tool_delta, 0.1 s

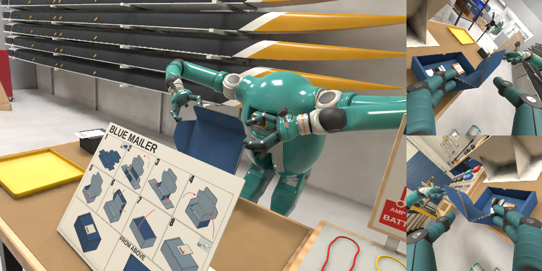R -27 226 994, 38 35 -86, -80 59 -11, 68, tips 0 -43 145, 12 42 147, -12 42 146. L 167 226 806, -87 35 34, 8 -58 81, 67, tips 0 44 145, 12 -40 146, -12 -42 146. Base. Camera 465, 3 29 96, 99 -10 0

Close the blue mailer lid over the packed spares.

R500498523500499503501t500501500i500501500m500501500 L498501525500498496502t500499500i500497501m500499500 B500500500
